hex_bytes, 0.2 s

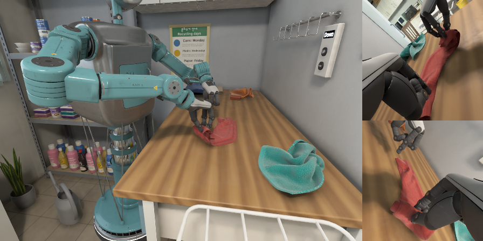R 78 264 622, 19 98 11, 84 -22 50, 3, tips 15 34 125, 22 51 126, 4 52 127. L 137 260 814, 7 98 -20, -36 21 91, 0, tips 21 -44 80, 18 -48 125, 6 -44 75. Base. Camera 1163, -1 36 93, 100 2 0

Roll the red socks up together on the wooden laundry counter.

7FE88A7BB91F7FE7CFFFF800800800800800800800800800800800800800800800FFF800800800800800800800800800800800800
